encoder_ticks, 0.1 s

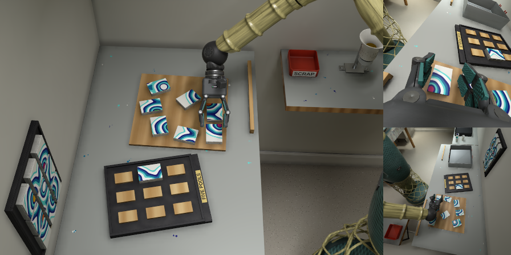R joints 125 18 23 92 23 -61 55, 740 -37 78, -34 72 -60, 91 42 0, 64. Torso joints 546. Base. Camera 375 908 1384, 26 -55 -80, -90 -44 1
3472,2258,2308,3090,2305,1354,2671,64,546,0,0,2048

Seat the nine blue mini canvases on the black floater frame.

3473,2258,2305,3091,2303,1354,2670,64,546,0,0,2048
